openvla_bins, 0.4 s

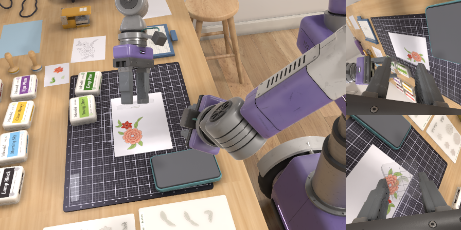R -89 -38 938, 3 100 4, -54 5 -84, 50. L 39 14 790, -24 -2 97, -28 96 -5, 40. Camera 1487, -5 -72 -69

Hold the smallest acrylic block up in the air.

141 119 113 76 148 124 107 105 121 140 175 123 161 108
